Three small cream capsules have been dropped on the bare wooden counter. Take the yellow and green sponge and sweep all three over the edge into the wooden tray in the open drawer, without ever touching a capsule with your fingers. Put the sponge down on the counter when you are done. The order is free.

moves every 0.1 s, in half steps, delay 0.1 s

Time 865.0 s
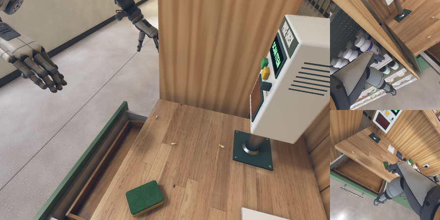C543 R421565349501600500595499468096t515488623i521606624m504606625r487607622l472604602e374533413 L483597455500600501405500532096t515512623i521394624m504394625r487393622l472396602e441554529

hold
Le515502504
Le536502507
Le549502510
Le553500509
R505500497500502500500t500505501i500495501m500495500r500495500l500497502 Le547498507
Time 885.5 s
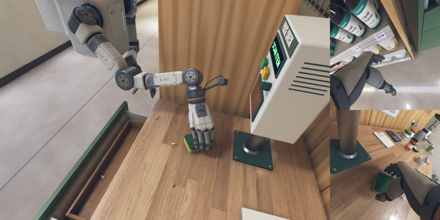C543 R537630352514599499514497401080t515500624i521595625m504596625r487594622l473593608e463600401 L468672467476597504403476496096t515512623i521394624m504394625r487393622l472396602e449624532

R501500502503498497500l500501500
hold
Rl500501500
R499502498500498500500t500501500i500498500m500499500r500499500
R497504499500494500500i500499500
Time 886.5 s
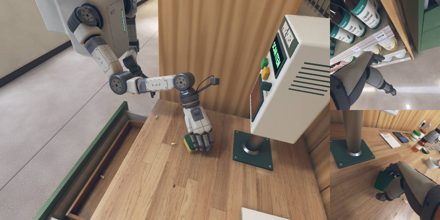C543 R535632352520598505527500404072t515504624i521590625m504591625r487591622l473592608e458604399 L468672467476597504403476496096t515512623i521394624m504394625r487393622l472396602e449624532

R500500500t500499500i500501500
Rt500504500i500494500m500494500r500495500l500495501
Rt500509500i500494500m500489500r500489500l500490501
Rt500504500i500494500m500495500l500494501
Rt500504500i500495500m500495500r500495500l499496500
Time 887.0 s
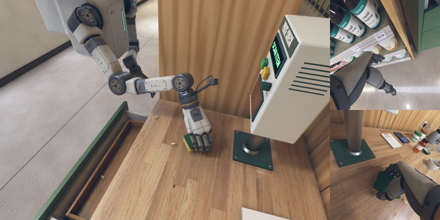C543 R535632352520598505528500404061t515509625i521585625m504584625r487584622l473584609e458604399 L468672467476597504403476496096t515512623i521394624m504394625r487393622l472396602e449624532

Rt500504500
hold
Rm500498500
Rt500503500m500499500r500494500l500496500
Rt500510500i500495500m500497500l500495500
Rt500517498i500491499m500495499
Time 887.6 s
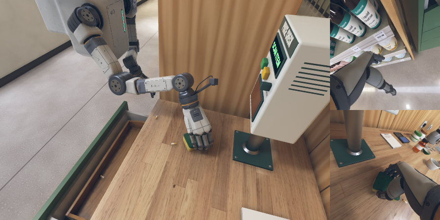C543 R535632352520598505528500404057t516510625i521581625m504581625r487581622l472581609e458604399 L468672467476597504403476496096t515512623i521394624m504394625r487393622l472396602e449624532

Rt500519498i500490499m500495499r501496499l500498500
Ri500491499m500494499r501494499l500496500
Rt500509499r500493499l500495500
Rt499505499i500495500m500496500r500493500l500495500
Rt499504499m500497500r500494500l500496500
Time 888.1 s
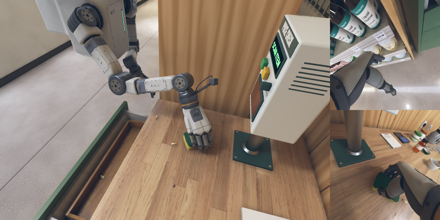C543 R535632352520598505528500404041t516519624i521574625m504576625r487575622l472575609e458604399 L468672467476597504403476496096t515512623i521394624m504394625r487393622l472396602e449624532

Rt499503499i500497500
R500500500t499502500i500498500
R500492500500502496500m500499500
R497480499502504490500t499503500i500499500
R493468499505508478500
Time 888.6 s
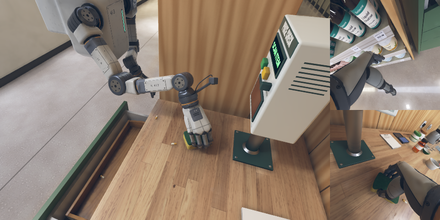C543 R535630352522597505527499404046t516514625i521574625m504575625r487571622l472571609e457604399 L468672467476597504403476496096t515512623i521394624m504394625r487393622l472396602e449624532

R488458497507514464500
R480454496506518455500t499504500
R473456495505518454500
R464466494502518453500
R456476492501518453500
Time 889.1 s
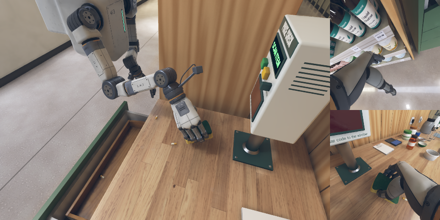C543 R530618351560580503510496401048t516512625i521575626m504575625r487571622l472571609e446614403 L468672467476597504403476496096t515512623i521394624m504394625r487393622l472396602e449624532

R461488492501514464500
R471498494502510475500
R485504496500506487500
hold
hold
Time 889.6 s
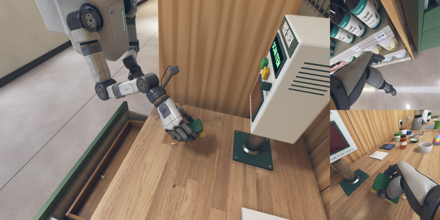C543 R524616349575566498501495400048t516512625i521575626m504575625r487571622l472571609e437619409 L468672467476597504403476496096t515512623i521394624m504394625r487393622l472396602e449624532

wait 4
R503500501
hold
hold
hold
R497516497500500496500
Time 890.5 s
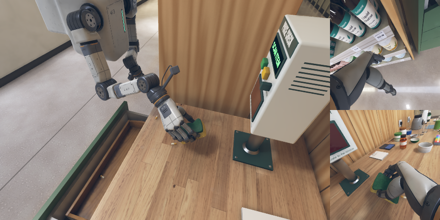C543 R525616350575566498501495400048t516512625i521575626m504575625r487571622l472571609e438619409 L468672467476597504403476496096t515512623i521394624m504394625r487393622l472396602e449624532

R495530494498500492500
R497538495
R499534498
R492522502
R481508502
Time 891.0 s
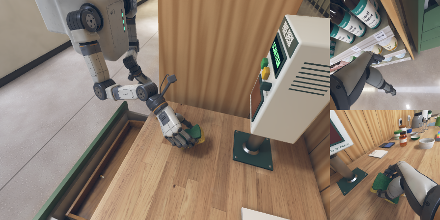C543 R524624349577563497501494400048t516512625i521575626m504575625r487571622l472571609e434621411 L468672467476597504403476496096t515512623i521394624m504394625r487393622l472396602e449624532

R474502501
R471500500
R470502501
R466500503
R461500502e459504497
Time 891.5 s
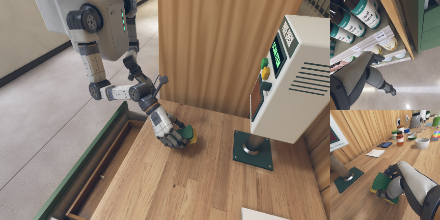C543 R517624349577564497501494400048t516512625i521575626m504575625r487571622l472571609e429622412 L468672467476597504403476496096t515512623i521394624m504394625r487393622l472396602e449624532

R459502501502498499500e454502497
R452500500
R445500501
R437502503
R431502503
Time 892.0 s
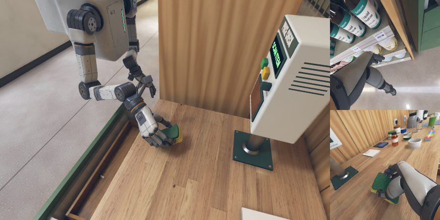C543 R502624350577563498502495400048t517512625i521575626m504575625r487571622l472571609e414623413 L468672467476597504403476496096t515512623i521394624m504394625r487393622l472396602e449624532

R428500502
R430500501
R430500501500502500500
R431500503
R434502504
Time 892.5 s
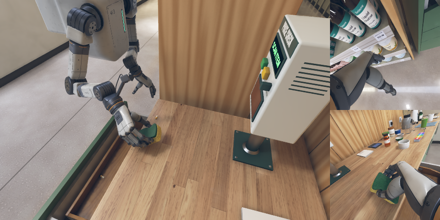C543 R483624351577563498501495400049t517512625i521575626m504575625r487571622l472571609e396620419 L468672467476597504403476496096t515512623i521394624m504394625r487393622l472396602e449624532

R442500503
R467488509500498500500
R497474517500492500500e477486489
R528470538500484500500e490490478
R549472559500476500500
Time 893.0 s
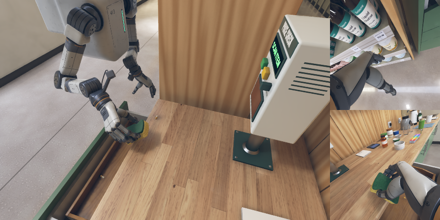C543 R476620354577563501505494400048t516512625i521575626m504575625r487571622l472571609e388616420 L468672467476597504403476496096t515512623i521394624m504394625r487393622l472396602e449624532

R562478573500470500500
R566484575500468500500
R567488577500468500500
R566492580502470499500
R565496578502470499500
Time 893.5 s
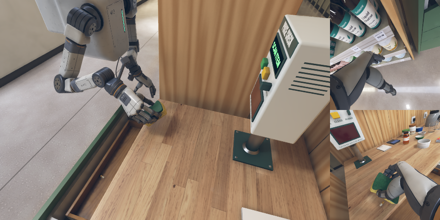C543 R495616377574563524535495406048t516512625i521575626m504575625r487571622l472571609e394617413 L468672467476597504403476496096t515512623i521394624m504394625r487393622l472396602e449624532

R561498571500472500500
R548500557500478500500
R531502539500484500500
R516502519
hold
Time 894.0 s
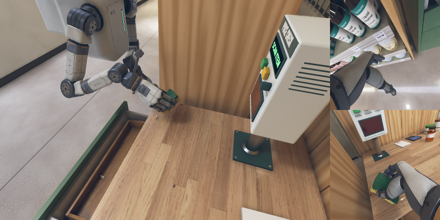C543 R506616391568564536551495414048t516512625i521575626m504575625r487571622l472571609e401619409 L468672467476597504403476496096t515512623i521394624m504394625r487393622l472396602e449624532

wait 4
R499500498
hold
hold
hold
R500516500
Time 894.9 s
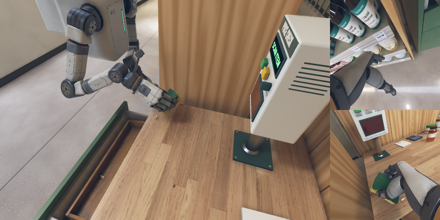C543 R506616391568564536551495414048t516512625i521575626m504575625r487571622l472571609e401619409 L468672467476597504403476496096t515512623i521394624m504394625r487393622l472396602e449624532

R500532500
R500538500
R497534499
R491520495
R483506492
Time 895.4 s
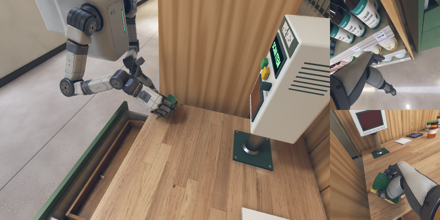C543 R505624390568563537551495414048t516512625i521575626m504575625r487571622l472571609e398618413 L468672467476597504403476496096t515512623i521394624m504394625r487393622l472396602e449624532

R477502489
R472500487
R468500484
R467500482500498500500
R462500480
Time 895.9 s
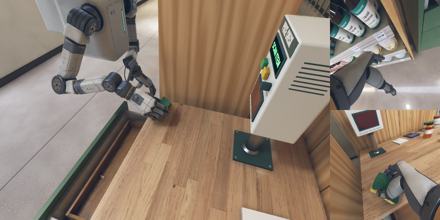C543 R497624386568563537551495414048t516512625i521575626m504575625r487571622l472571609e389614411 L468672467476597504403476496096t515512623i521394624m504394625r487393622l472396602e449624532

R456502476
R448502473
R445502472500502500500
R451500474
R461500478
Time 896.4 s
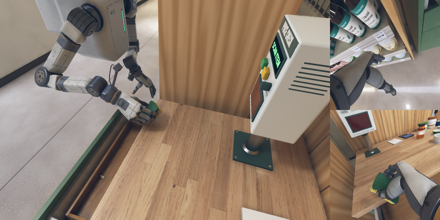C543 R484624380568563537551495414049t516512625i521575626m504575625r487571622l472571609e377604410 L468672467476597504403476496096t515512623i521394624m504394625r487393622l472396602e449624532

R479500488e477474493
R492500497
hold
R500500500
hold
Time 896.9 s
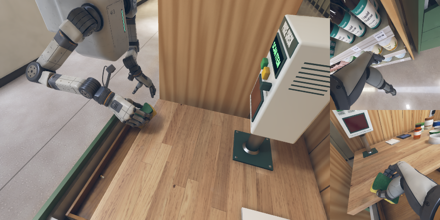C543 R481624378568563537551495414048t516512625i521575626m504575625r487571622l472571609e374601409 L468672467476597504403476496096t515512623i521394624m504394625r487393622l472396602e449624532

hold
hold
hold
hold
hold
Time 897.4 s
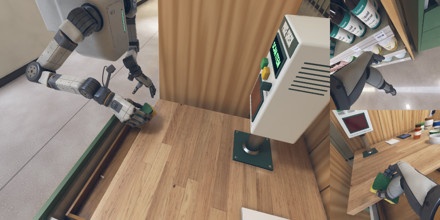C543 R481624378568563537551495414048t516512625i521575626m504575625r487571622l472571609e374601409 L468672467476597504403476496096t515512623i521394624m504394625r487393622l472396602e449624532

hold
R509494500498500505500
R519490498494500511500
R537486494490500520500
R554484488487500528500
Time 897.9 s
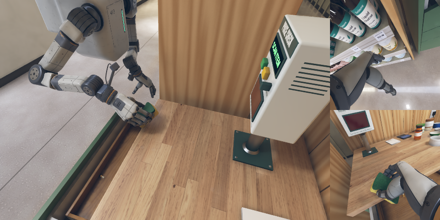C543 R484623378564568535551495414048t516512625i521575626m504575625r487571622l472571609e376602407 L468672467476597504403476496096t515512623i521394624m504394625r487393622l472396602e449624532

R566486485486500531500
R568494486484500532500
R565504488484500532500e596480416
R560512487484500532500
R550520490484498532500
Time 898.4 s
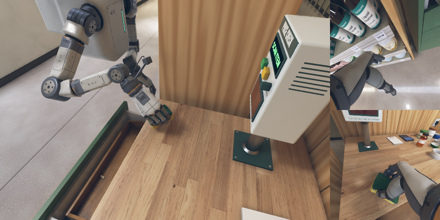C543 R500622374541588523552498415048t516512625i521575626m504575625r487571622l472571609e399603386 L468672467476597504403476496096t515512623i521394624m504394625r487393622l472396602e448624532

R540526495483498530500
R528526498486498526500
R518524501488498521500
R509524500492500512500
R503524501497500503500
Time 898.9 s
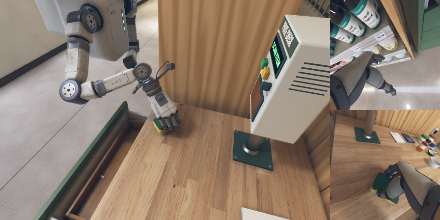C543 R507630372517598511553500415048t516512625i521575626m504575625r487571622l472571609e420602380 L468672467476597504403476496096t515512623i521394624m504394625r487393622l472396602e448625532

R501516502
hold
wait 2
Rt499504500i501500500m500501501r500499500l500501500
Rt499499500i500507500m500507501r500508500l501506501
Rt499493500i500514500m500514500r500517500l500519500
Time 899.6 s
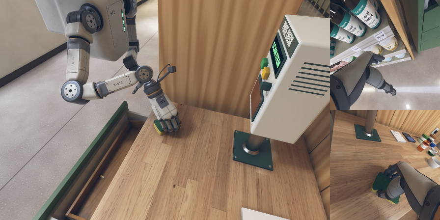C543 R507632372517598511553500415049t516511625i521575626m504575625r487571622l472572609e420603381 L468672467476597504403476496096t515512623i521394624m504394625r487393622l472396602e449625532

Rt499492500i500514500m500514500r501514500l500519498
Rt499493499r501515499l500513497
Rm500504500r500507499
Rt500499500
hold
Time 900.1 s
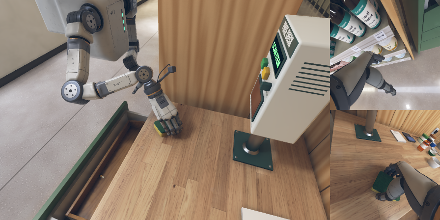C543 R507632372517598511553500415074t515502624i521591626m504591626r488592622l473591608e420603381 L468672467476597504403476496096t515512623i521394624m504394625r487393622l472396602e449625532

R499490498t500493501i500508500m500508500r500507500l500507497
R499474498t500492500
R494452501l499506497
R483430506
R469416510
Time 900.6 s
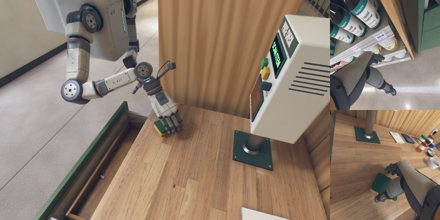C543 R507626372518598511553500415089t515495625i521599626m504599626r487599622l473598606e420601380 L468672467476597504403476496096t515512623i521394624m504394625r487393622l472396602e449625532

R458420513e489466476
R456434514
R463456511
R477478506
R490492502
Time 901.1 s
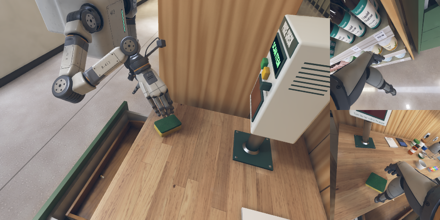C543 R497608375518598510553499415090t515494625i521599626m504599626r488599621l473596606e417594375 L468672467476597504403476496096t515512623i521394624m504394625r487393622l472396602e449625532

hold
hold
R500500500
hold
hold
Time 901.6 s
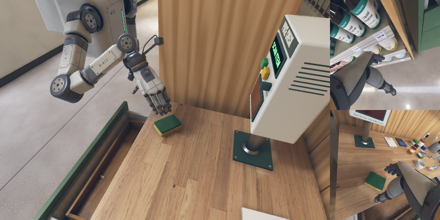C543 R496607376517598511553500415090t515494625i521599626m504599626r488599621l473596606e417594375 L468672467476597504403476496096t515512623i521394624m504394625r487393622l472396602e448625532

hold
hold
hold
hold
hold
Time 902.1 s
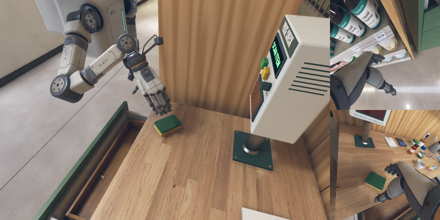C543 R496607376517598511553500415090t515494625i521599626m504599626r488599621l473596606e417594375 L468672467476597504403476496096t515512623i521394624m504394625r487393622l472396602e449625532

done
